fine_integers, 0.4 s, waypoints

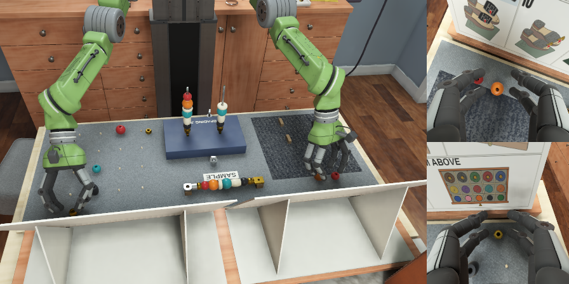R 750 -360 56, 71 0 -71, 0 -100 0, 31, tips 18 -24 146, 18 24 147, -18 24 147, -18 -24 146. L 721 314 65, 39 14 -91, 34 -94 0, 42, tips 18 29 147, 18 -29 147, -18 -29 147, -18 29 147. Base. Camera 1249 -132 757, -69 16 -71, 16 99 6
74996,-36023,5633,-29014,6,-12022,3143,1844,-2392,14622,1842,2351,14654,-1842,2358,14650,-1842,-2421,14638,72102,31351,6543,-29550,-5160,-6483,4224,1836,2910,14651,1842,-2914,14654,-1842,-2929,14660,-1842,2909,14664,0,0,0

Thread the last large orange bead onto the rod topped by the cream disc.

74994,-36076,4215,-29012,5,-12017,2221,1844,-1992,14622,1842,1851,14654,-1842,1858,14650,-1842,-1921,14638,71941,31315,4547,-29479,-5290,-6644,3199,1836,2410,14651,1842,-2414,14654,-1842,-2429,14660,-1842,2409,14664,1,4,-1
